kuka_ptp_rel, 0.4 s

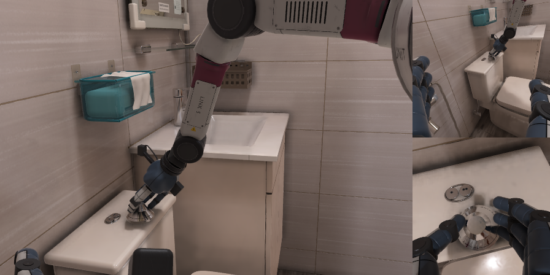R joints 114 20 -8 79 149 -21 -67, 705 -466 727, 65 -12 -75, -17 -98 0, 37, tips 0 -31 145, 23 24 146, 0 24 146, -23 28 147. L joints 127 13 -9 140 105 -95 -126, 429 109 941, 52 -85 -7, -84 -50 -22, 126, tips 0 76 145, 23 -74 147, 0 -74 147, -23 -74 147. Torso joints 160. Camera 295 331 1135, 26 -93 -26, -96 -27 -3

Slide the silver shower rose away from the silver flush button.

R: PTP_REL {A1 -2.33, A2 7.83, A3 6.21, A4 -8.16, A5 -11.54, A6 5.60, A7 3.00}
R: GRIP(22.1)
